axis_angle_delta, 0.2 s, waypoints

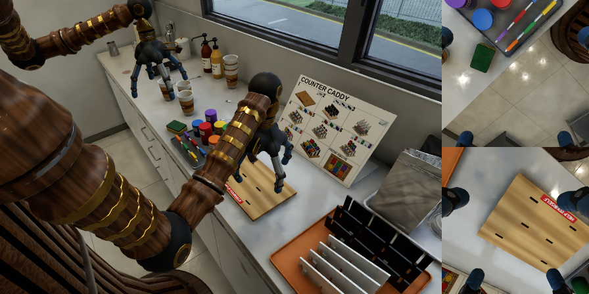R 547 -50 1050, -1 0 -100, 16 99 0, 150, tips 0 -88 179, 81 0 179, 0 81 179, -81 0 179. L 443 465 1182, 0 0 -100, 0 -100 0, 195, tips 0 110 179, 110 0 179, 0 -110 179, -110 0 179. Base. Camera 174 -486 1641, 36 67 -65, 84 -54 -9

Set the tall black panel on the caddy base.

right position: 1.8 -3.1 -0.5; rotation: 0.02 -0.12 -0.99 3.5; gripper: 13.3; thumb: 0.0 0.8 0.0; index: -1.1 0.0 0.0; middle: 0.0 -1.1 0.0; ring: 1.1 0.0 0.0
left position: 0.0 0.0 0.0; rotation: 0.26 -0.96 0.04 0.1
base: 0.0 0.0 0.0
